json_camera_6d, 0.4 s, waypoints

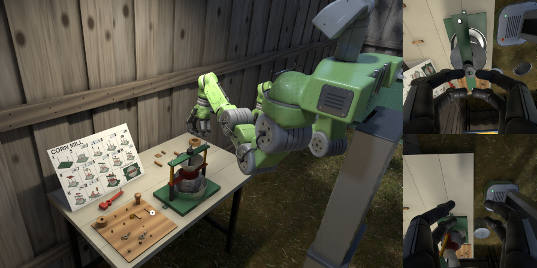R 290 6 1519, -16 92 36, 76 35 -55, 53, tips 18 -35 146, 18 35 146, -18 35 146, -18 -35 146. L -26 7 1308, -23 92 31, 64 38 -66, 16, tips 18 16 131, 18 -16 131, -18 -11 129, -18 11 129. Base. Camera 932, 7 -89 -46
{"right": {"position": [0.290, 0.006, 1.519], "rotation": [0.634, -0.180, 0.752, 0.756, 0.351, -0.553], "gripper": 0.053, "thumb": [0.018, -0.035, 0.146], "index": [0.018, 0.035, 0.146], "middle": [-0.018, 0.035, 0.146], "ring": [-0.018, -0.035, 0.146]}, "left": {"position": [-0.026, 0.007, 1.308], "rotation": [0.732, -0.049, 0.680, 0.643, 0.382, -0.664], "gripper": 0.016, "thumb": [0.018, 0.016, 0.131], "index": [0.018, -0.016, 0.131], "middle": [-0.018, -0.011, 0.129], "ring": [-0.018, 0.011, 0.129]}, "base": [0.000, 0.000, 0.000]}

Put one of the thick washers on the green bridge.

{"right": {"position": [0.290, 0.006, 1.519], "rotation": [0.633, -0.179, 0.753, 0.756, 0.350, -0.553], "gripper": 0.054, "thumb": [0.018, -0.035, 0.147], "index": [0.018, 0.035, 0.146], "middle": [-0.018, 0.035, 0.146], "ring": [-0.018, -0.035, 0.146]}, "left": {"position": [0.014, 0.009, 1.385], "rotation": [0.792, -0.020, 0.610, 0.562, 0.412, -0.717], "gripper": 0.001, "thumb": [0.018, 0.013, 0.130], "index": [0.018, -0.011, 0.129], "middle": [-0.018, -0.011, 0.129], "ring": [-0.018, 0.011, 0.129]}, "base": [0.000, 0.000, 0.000]}
